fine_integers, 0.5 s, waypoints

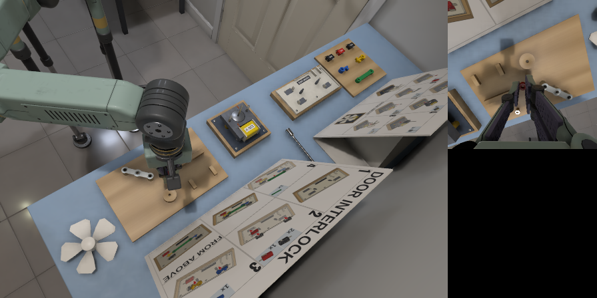R 778 157 55, 4 1 -100, -21 -98 -1, 10. Camera 979 96 642, -32 31 -90, 42 89 16
77816,15661,5492,-31146,3238,-568,1032

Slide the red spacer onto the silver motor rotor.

71736,32146,15277,-30353,-4759,-2089,0
